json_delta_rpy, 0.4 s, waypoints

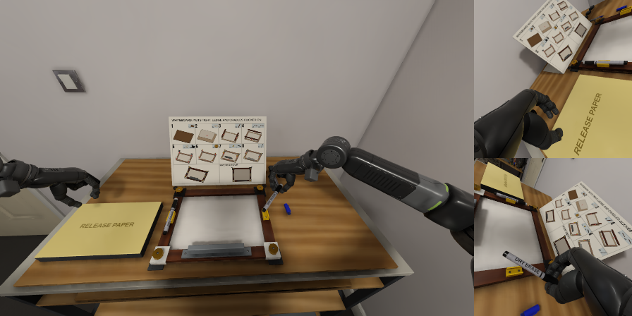R 505 -220 115, 0 5 -100, 72 70 3, 10, tips 15 34 124, 24 59 126, 7 60 125, -10 43 56, -22 41 51. L 520 404 135, 0 0 -100, -79 61 0, 26, tips 15 -26 124, 23 -67 125, 6 -68 125, -10 -40 66, -21 -39 59. Base. Head -8 30. Camera 134 -12 532, 80 -12 -58, -14 -99 1

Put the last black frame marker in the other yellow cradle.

{"right": {"position": {"x": -4.6, "y": 33.3, "z": -0.2}, "rotation": {"roll": 0.8, "pitch": -0.2, "yaw": 25.4}, "grip": 0.00, "thumb": {"thumb_x": 1.2, "thumb_y": 8.8, "thumb_z": -2.7}, "index": {"index_x": -1.5, "index_y": -4.8, "index_z": -2.1}, "middle": {"middle_x": -0.5, "middle_y": -4.2, "middle_z": -1.8}, "ring": {"ring_x": -0.1, "ring_y": 0.3, "ring_z": -0.1}, "little": {"little_x": 0.4, "little_y": 0.0, "little_z": -0.1}}, "left": {"position": {"x": -0.1, "y": 0.1, "z": 0.0}, "grip": 0.28, "thumb": {"thumb_x": 0.1, "thumb_y": 0.2, "thumb_z": 0.0}, "index": {"index_x": 0.0, "index_y": -0.2, "index_z": 0.0}, "middle": {"middle_x": 0.0, "middle_y": -0.3, "middle_z": 0.0}, "ring": {"ring_x": -0.1, "ring_y": -0.1, "ring_z": -0.7}, "little": {"little_x": 0.3, "little_y": 0.0, "little_z": 0.0}}, "base": {"forward": -0.1, "left": 0.2, "turn_left": 0.0}, "head": {"pan": -0.1, "tilt": 0.0}}
